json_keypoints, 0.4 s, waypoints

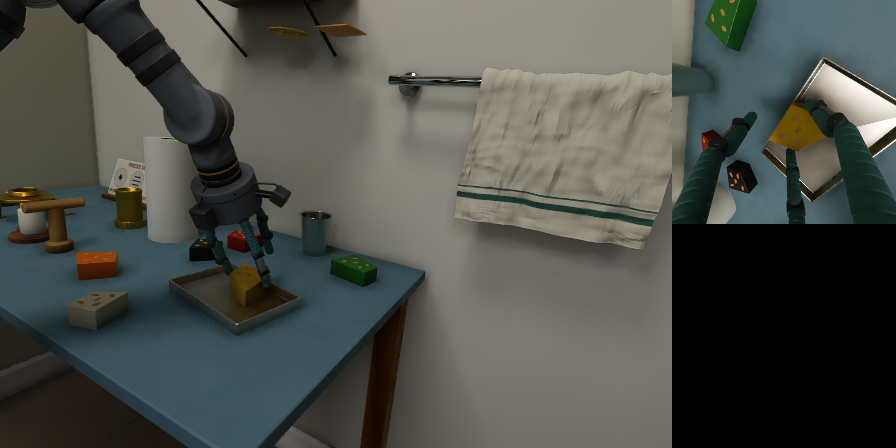R 619 -86 52, 44 2 -90, -39 -89 -22, 84. Camera 113 -524 324, 85 46 -26, 49 -87 8
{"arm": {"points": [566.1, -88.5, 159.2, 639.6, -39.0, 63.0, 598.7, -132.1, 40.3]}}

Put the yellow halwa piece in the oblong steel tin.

{"arm": {"points": [566.0, -88.1, 159.2, 641.2, -36.5, 63.7, 597.0, -134.6, 39.6]}}
